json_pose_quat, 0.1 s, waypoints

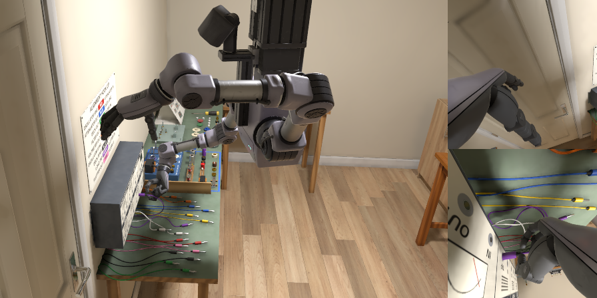R 426 -377 936, 74 66 -7, -35 30 -89, 3, tips 16 34 108, 22 59 109, 5 44 72, -11 40 64, -27 38 57. L 503 367 1621, 13 -18 -98, -98 15 -16, 96, tips 15 12 123, 26 -105 124, 5 -106 125, -16 -106 122, -40 -102 103. Base. Camera 527 1375 2103, -23 -86 -47, -97 23 4
{"right": {"position": [0.426, -0.377, 0.936], "rotation": [0.669, -0.579, 0.449, -0.124], "gripper": 0.003, "thumb": [0.016, 0.034, 0.108], "index": [0.022, 0.059, 0.109], "middle": [0.005, 0.044, 0.072], "ring": [-0.011, 0.040, 0.064], "little": [-0.027, 0.038, 0.057]}, "left": {"position": [0.503, 0.367, 1.621], "rotation": [0.007, 0.642, -0.758, 0.111], "gripper": 0.096, "thumb": [0.015, 0.012, 0.123], "index": [0.026, -0.105, 0.124], "middle": [0.005, -0.106, 0.125], "ring": [-0.016, -0.106, 0.122], "little": [-0.040, -0.102, 0.103]}, "base": [0.000, 0.000, 0.000]}

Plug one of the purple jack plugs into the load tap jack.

{"right": {"position": [0.404, -0.382, 0.946], "rotation": [0.670, -0.580, 0.446, -0.126], "gripper": 0.008, "thumb": [0.016, 0.031, 0.108], "index": [0.022, 0.061, 0.109], "middle": [0.005, 0.044, 0.074], "ring": [-0.012, 0.040, 0.065], "little": [-0.027, 0.038, 0.059]}, "left": {"rotation": [0.009, 0.646, -0.756, 0.110]}}
